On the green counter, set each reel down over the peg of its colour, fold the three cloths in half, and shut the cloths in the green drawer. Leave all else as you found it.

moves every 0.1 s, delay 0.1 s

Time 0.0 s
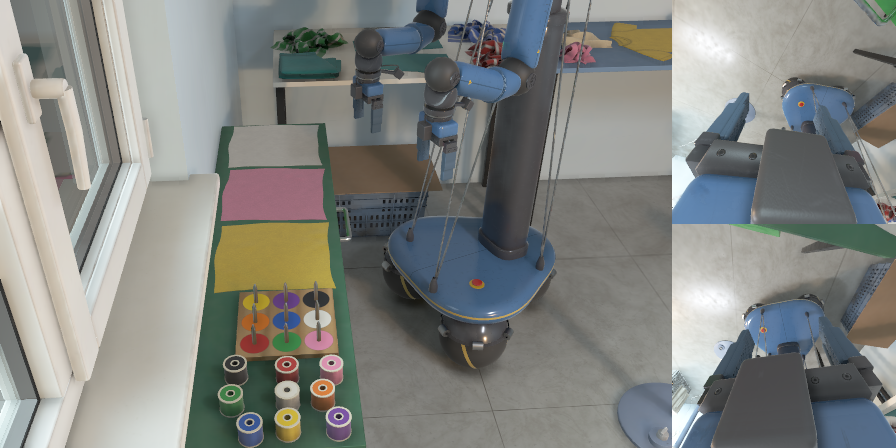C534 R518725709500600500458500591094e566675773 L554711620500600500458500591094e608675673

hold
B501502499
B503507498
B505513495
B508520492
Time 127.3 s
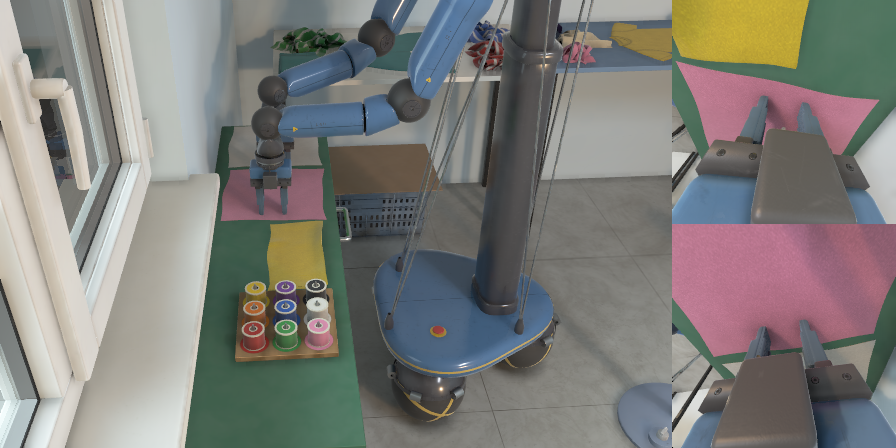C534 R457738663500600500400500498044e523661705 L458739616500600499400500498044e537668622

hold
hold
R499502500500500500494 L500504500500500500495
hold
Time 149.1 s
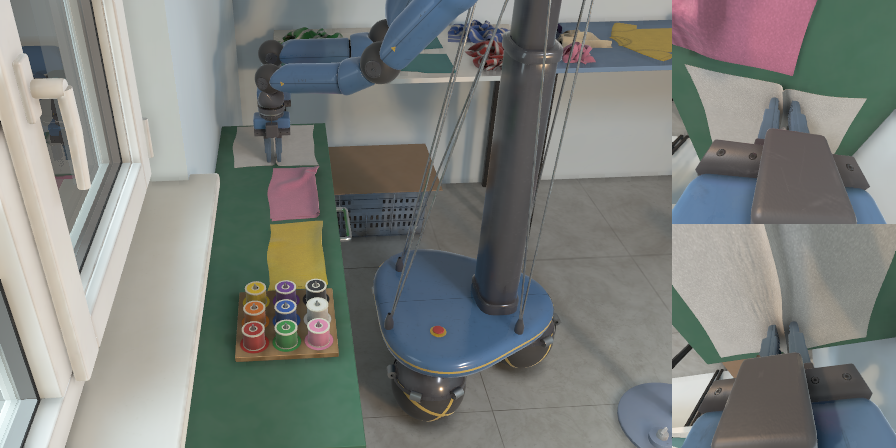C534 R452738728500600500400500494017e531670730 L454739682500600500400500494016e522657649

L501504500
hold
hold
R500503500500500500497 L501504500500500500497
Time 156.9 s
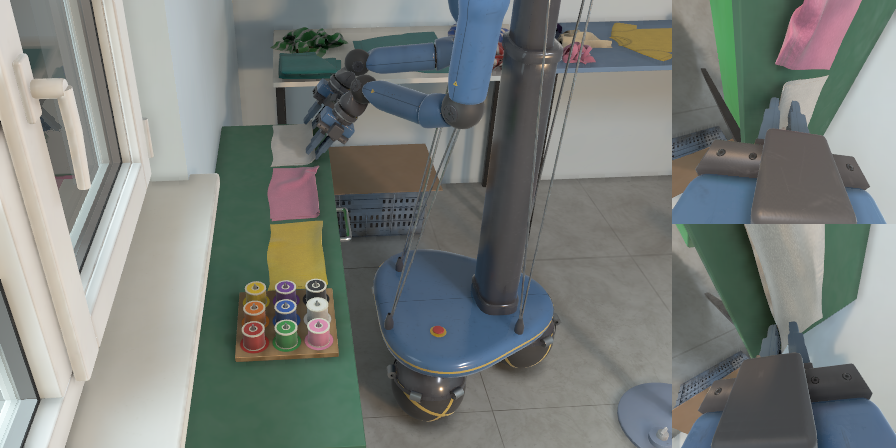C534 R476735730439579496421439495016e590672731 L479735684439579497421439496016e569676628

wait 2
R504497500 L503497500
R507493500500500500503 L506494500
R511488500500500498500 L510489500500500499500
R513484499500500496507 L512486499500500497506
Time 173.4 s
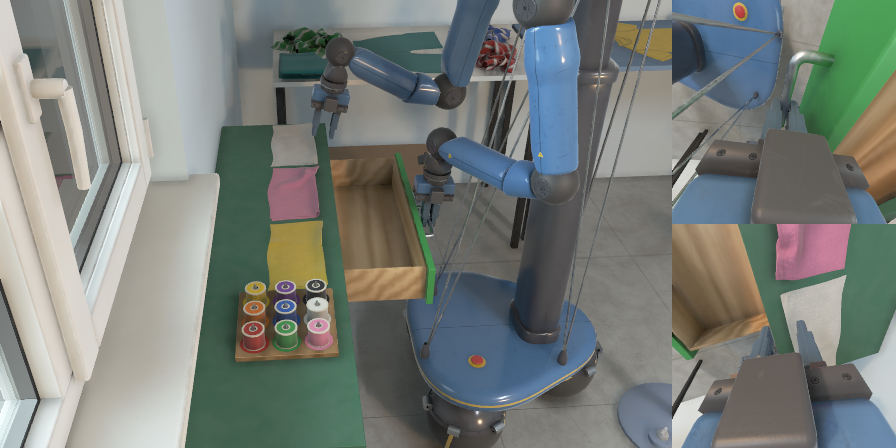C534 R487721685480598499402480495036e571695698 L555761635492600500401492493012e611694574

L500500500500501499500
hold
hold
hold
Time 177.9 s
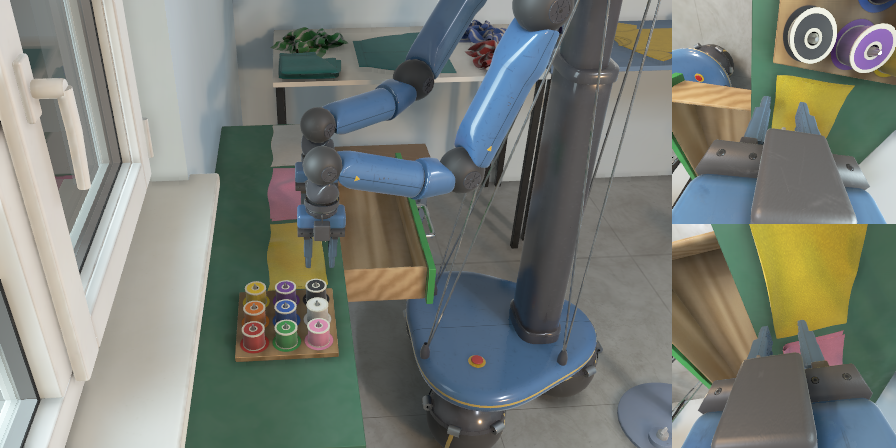C534 R484733597497600501400497494039e542669653 L487732551497600500400497495038e562690580

R500510500 L500510500
L501505501
R500501500
hold
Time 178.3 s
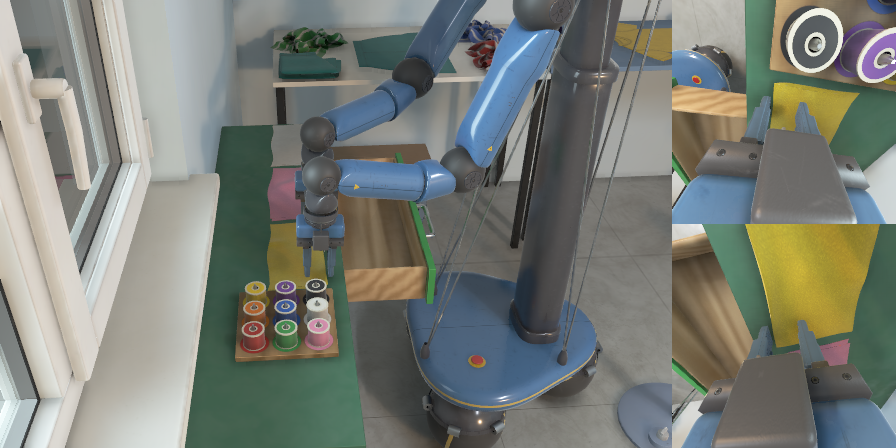C534 R484735597496600500400496494039e542668653 L487735551496600500400496495038e562690580

hold
hold
L500500500
R500502501 L500503500
R500505501 L500506500
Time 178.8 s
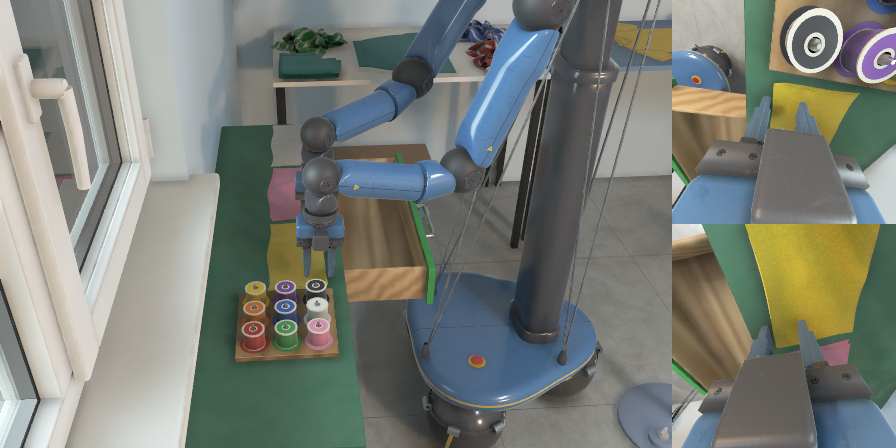C534 R484735597496600500400496494039e542668653 L487735551496600500400496495038e562690580

R500504500 L500507500
R500502499 L500507500
R500503500 L500507500
R500503500 L500507501
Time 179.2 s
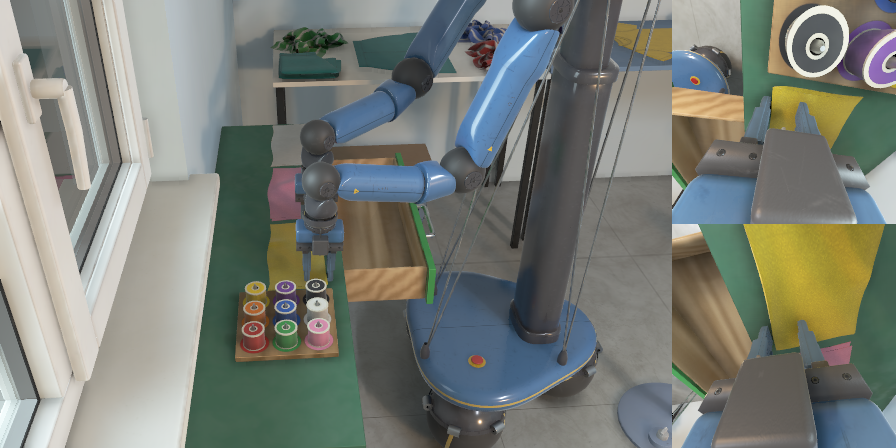C534 R484737597496600500400496494039e542668653 L486738551496600500400496495038e562690580

R500502500
hold
R499502500 L501504500
R499502500
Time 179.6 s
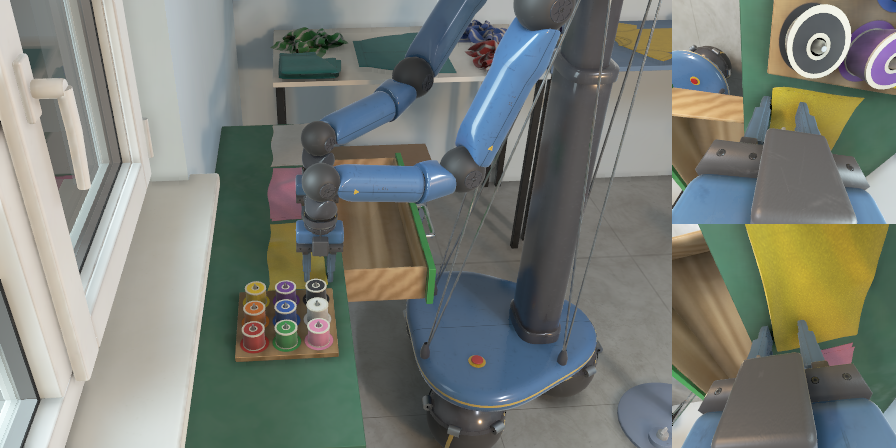C534 R484738597496600500400496494039e542668653 L486739551496600499400496495038e562690580

R500503500
R500503499
hold
hold
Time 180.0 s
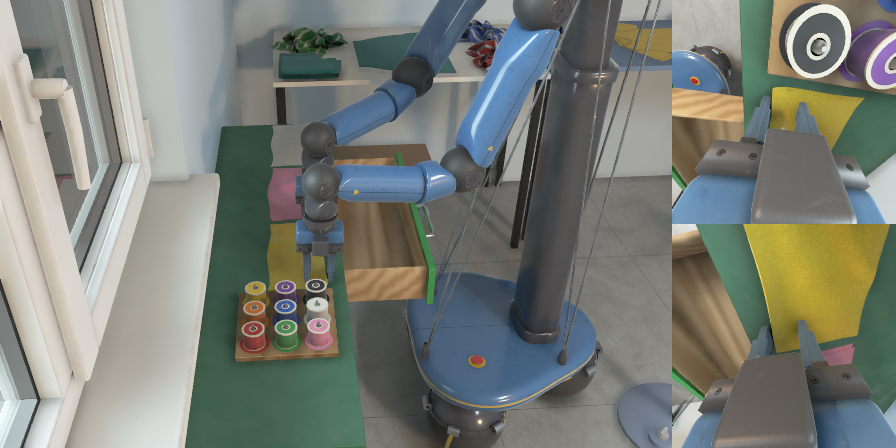C534 R484738597496600500400496494039e541668653 L486739551496600499400496495038e562690580

hold
R499502500500501500495 L500503501500500500496
R498502500 L499504501
R497502499500500500491 L498504501500500500492
R497502499 L497503500
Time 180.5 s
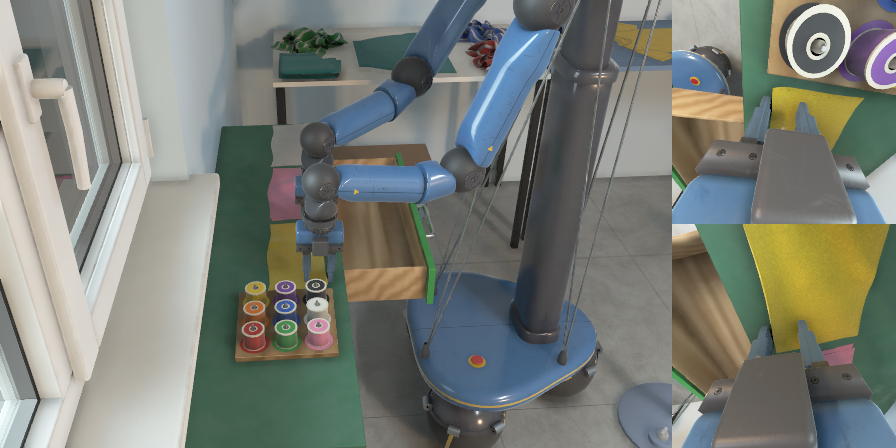C534 R484738597497600500400497494039e541667653 L486739551496600499400496495038e562690580

R496503500500500500491 L495503500500500500489
R497503500500500500493 L496503500500500500500
R497503500500500500493 L498504500500500500494
R497502500 L497504500
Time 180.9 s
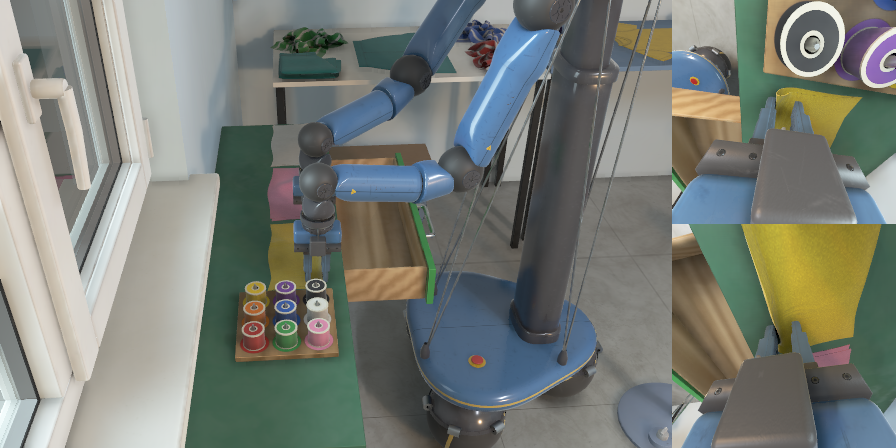C534 R482738597496600500400496494023e540666652 L485739551496600499400496495025e561689580

R498503501500500500497 L497504500501500500496
R497503500 L497504500
R496503500500500499495 L497504500500500500494
R496503500 L496504500
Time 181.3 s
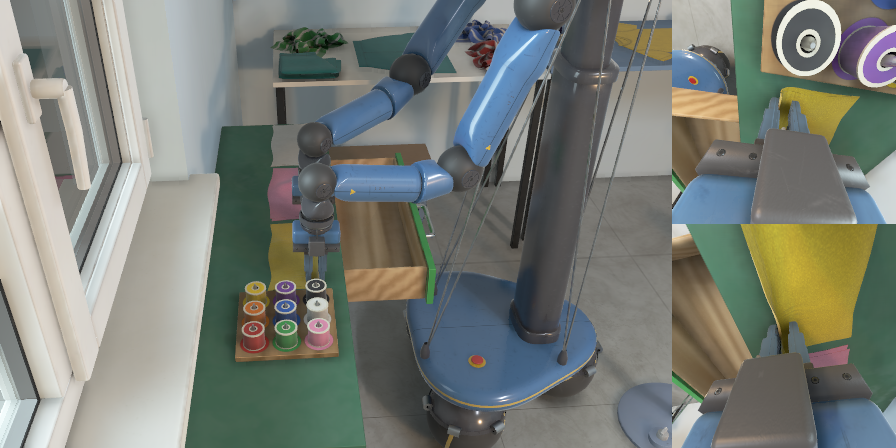C534 R482738596496600500400496494013e539665652 L484738551496600499400496495011e560689580

R496503501500500500496 L496504500500500499497
R496503501 L496504500
R496503501501500500497 L497504500500500500497
R495503501 L496504499
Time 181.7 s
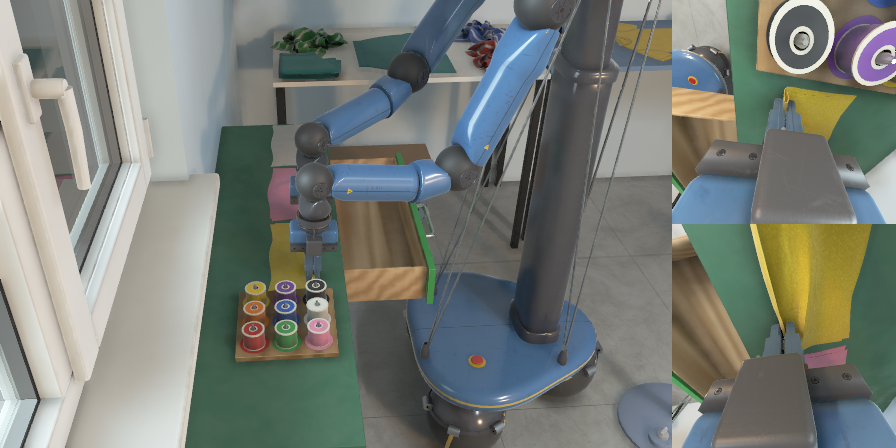C534 R481738596497600499400497494008e538664651 L483738551497600499400497494005e559688579

R495503500 L495504499
hold
hold
R497503501
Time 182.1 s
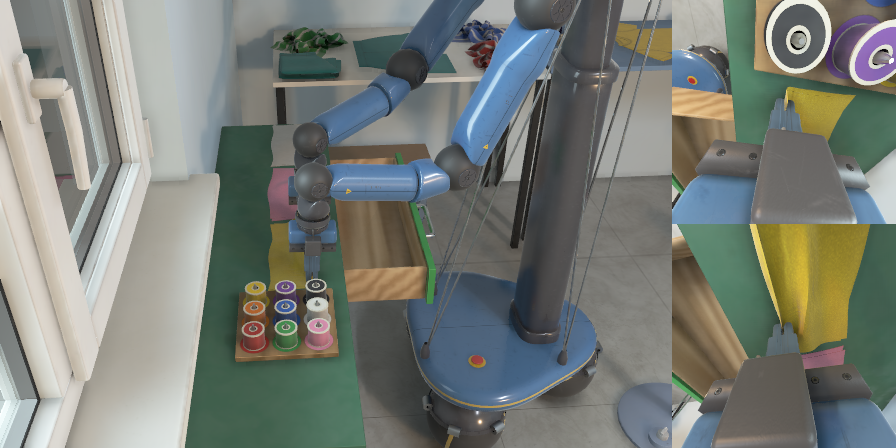C534 R480738596497600500400497494002e537662651 L483738551497600499400497494002e559688579

hold
R497502501
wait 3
R498499501 L497500499
R498495501500500501500 L497496499501501501500
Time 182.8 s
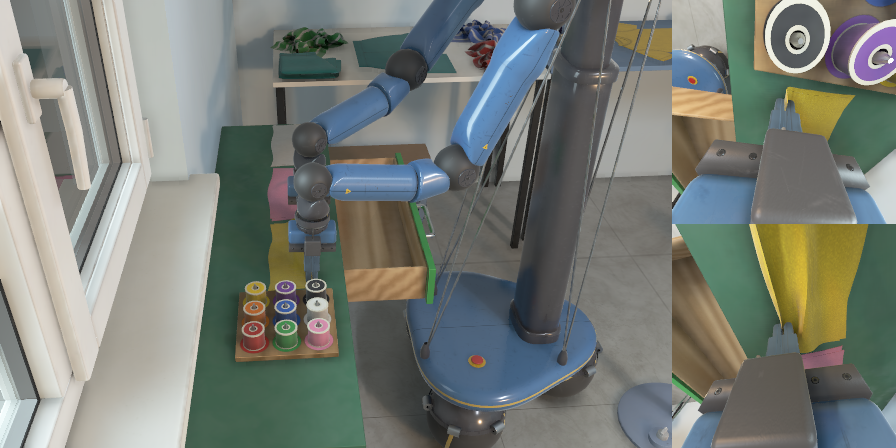C534 R480738597497600500400497494002e537663651 L482738551496600499400496494002e559688579

R499488501 L498489499
R501482501500501502500 L500481500500500502500
R502477501 L502476500
R503475501500500502500 L502475499500500502500
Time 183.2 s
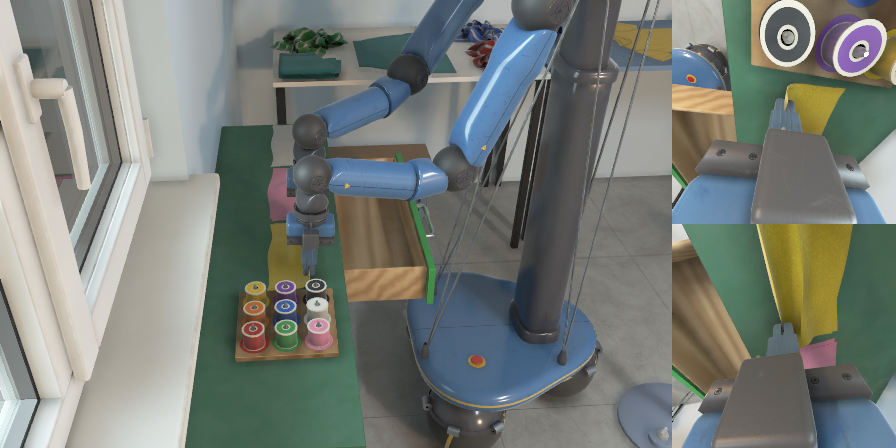C534 R479731597494600499400494495002e540666653 L482731551494600500400494495002e558688579

R502475501500500504500 L501474499500500504500
R502476501500500507500 L502475499500500507500
R503475501500500508500 L503475500499500508500
R503475501500500508500 L504474500499500509500
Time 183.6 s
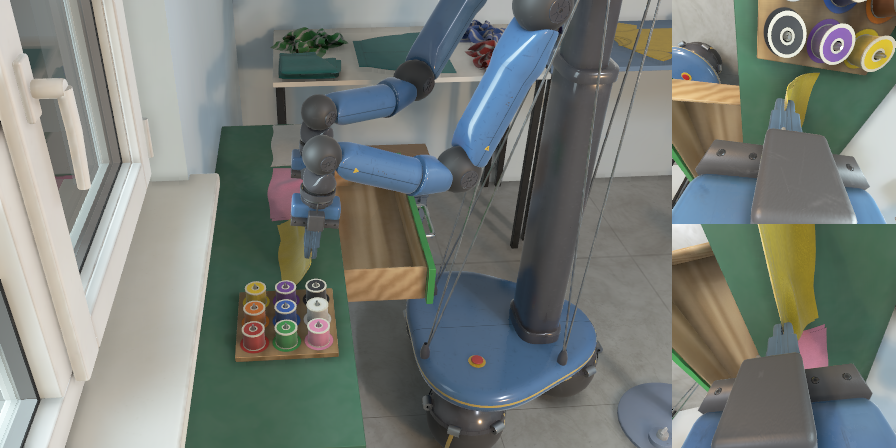C534 R480720597485599499401485495002e544671655 L483720551485599500401485495002e561689579

R504476502500500509500 L504475500499500509500
R506478503500500509500 L505477501500499508500
R509483506500500507500 L509483504500499507500
R513489509501500505500 L513488508499500505500
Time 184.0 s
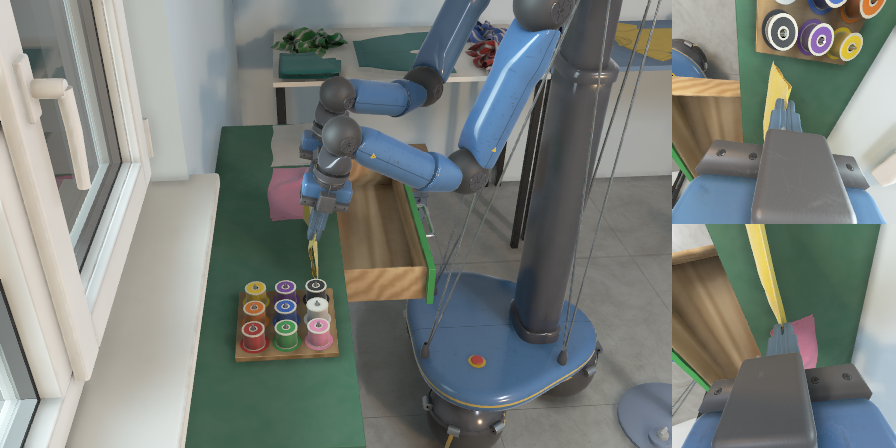C534 R482711597474596498404474495002e549675656 L485711551474597499404474495002e564691580

R516494512501500504500 L517493511499500504500
R519497515 L520496513500500503500
R520499516500500502500 L521498515500500503500
R519500516500500503500 L520499515500500503500
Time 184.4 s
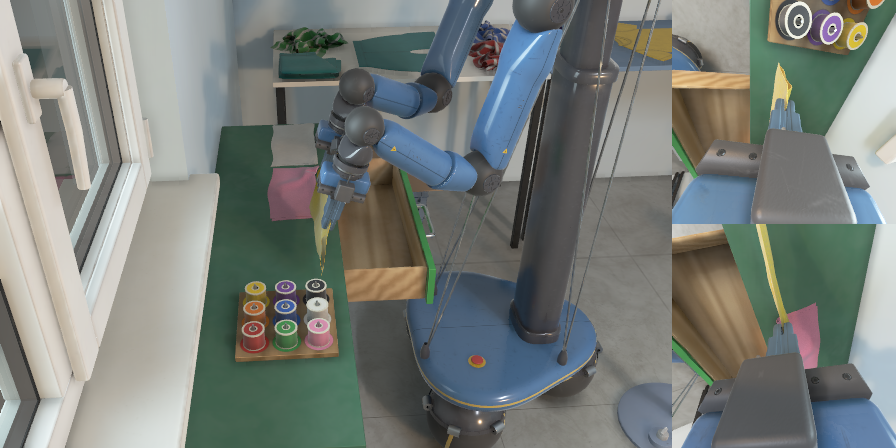C534 R490708603469595498405469495002e555681661 L492708557468595499405468495002e573694583

R517502517 L517501516
R514503520501501501500 L514503518
R510505522501501500500 L510505521
R507507524501500499500 L508506523
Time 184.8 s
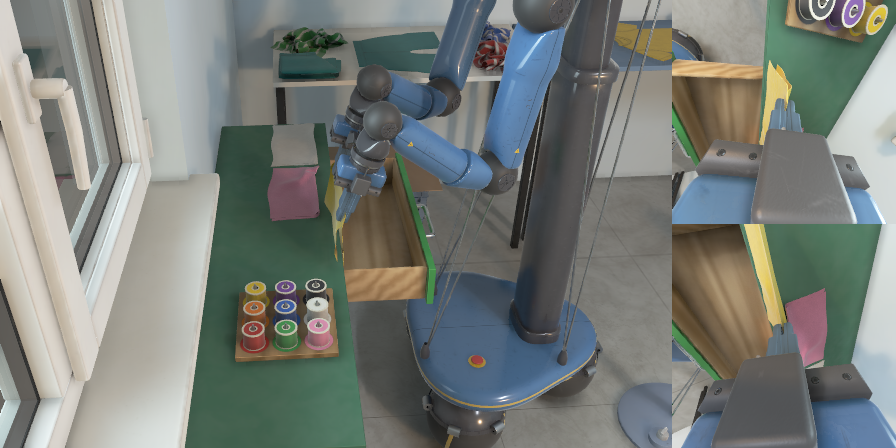C534 R497709611466594498406466495002e562687668 L499709565466594499406466495002e582696588

R506508525501500498500 L507507524499500499500
R506508524 L506508524500500498500
R505509522500500498500 L506510521
R504512519 L505511518500500499500
